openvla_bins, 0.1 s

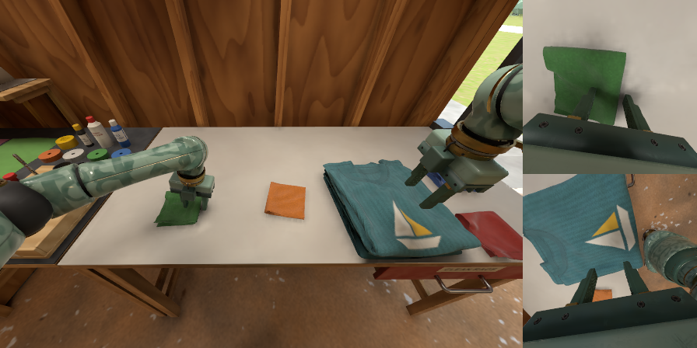R 336 38 391, -1 66 75, 0 75 -66, 48. L -208 97 583, -17 71 68, 98 16 8, 49. Base. Head 0 43. Camera 1307, 0 -73 -68

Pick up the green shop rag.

128 128 128 128 128 128 111 127 129 129 128 128 128 104 128 128 128 128 128
